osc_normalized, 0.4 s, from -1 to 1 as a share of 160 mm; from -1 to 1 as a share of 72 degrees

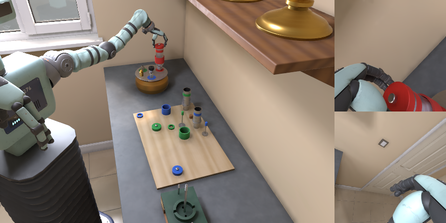R 496 -261 632, 0 0 -100, 100 0 0, 81, tips 13 -10 103, 18 89 104, 3 90 105. L 193 862 278, 1 4 -100, -76 -64 -3, 48, tips 13 -6 104, 20 -67 105, 5 -66 105. Base. Camera 841 -446 920, -33 71 -62, 91 42 0

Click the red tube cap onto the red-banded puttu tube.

[0.000, 0.000, 0.000, 0.000, 0.000, 0.000, -1.00, 0.000, 0.000, 0.000, 0.000, 0.000, 0.000, 0.000, 0.000, 0.000, -0.005, -0.012, -0.012, -0.024, 0.009, 0.000, 0.17, 0.000, 0.000, 0.000, 0.000, 0.000, 0.000, 0.000, 0.000, 0.000, 0.000, 0.000, 0.000]
